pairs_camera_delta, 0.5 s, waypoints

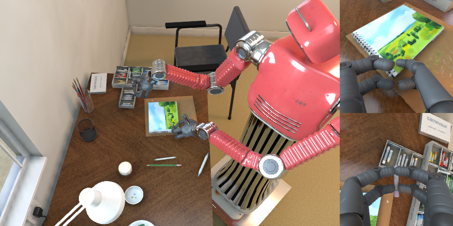R -181 -117 1512, -55 40 73, -25 -92 31, 0, tips 18 -8 130, 18 4 130, -18 10 131, -18 -10 131. L 37 71 1465, -60 -6 80, 67 -59 45, 2, tips 0 6 146, 18 -12 108, -18 -11 109, -18 11 108. Camera 1992, 1 -60 -80

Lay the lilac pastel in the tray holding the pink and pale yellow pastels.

R: position x=-56 y=-49 z=+65 rotation rx=+5.7 ry=+17.5 rz=+5.6 thumb thumb_x=+0 thumb_y=+1 thumb_z=-1 index index_x=+0 index_y=-2 index_z=-2 middle middle_x=+0 middle_y=-3 middle_z=-1 ring ring_x=+0 ring_y=+3 ring_z=-1 | L: position x=+1 y=+2 z=+3 rotation rx=-0.2 ry=+0.3 rz=-0.2 grip=+5 thumb thumb_x=-2 thumb_y=+5 thumb_z=+2 index index_x=+0 index_y=+0 index_z=+0 middle middle_x=+0 middle_y=+0 middle_z=+0 ring ring_x=+0 ring_y=+0 ring_z=+0
